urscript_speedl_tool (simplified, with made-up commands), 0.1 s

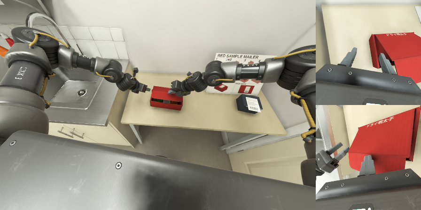R 80 517 432, -52 78 35, 84 54 4, 0. L -93 551 498, 34 78 52, 88 -5 -48, 66. Base. Camera 696, 0 84 54, 100 0 0

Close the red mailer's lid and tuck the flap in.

right: speedl(in_tool([-0.057, 0.032, 0.050, 0.00, 0.00, 0.00]), a=5)
right: rq_move(255)
left: speedl(in_tool([0.239, -0.005, 0.049, -0.28, -0.43, 0.30]), a=5)
left: rq_move(88)
set_base([0.000, 0.000, 0.00])
